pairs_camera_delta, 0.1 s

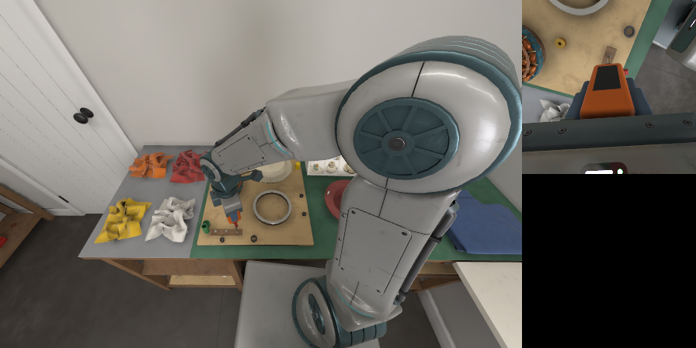R -92 116 602, 0 64 77, 40 71 -59, 42. Base. Camera 717, 0 -64 -77

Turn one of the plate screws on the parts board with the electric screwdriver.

position x=+0 y=-2 z=-2 rotation rx=+0.1 ry=+0.0 rz=+0.0 grip=-10 | base forward=+0 left=+0 turn_left=+0.0
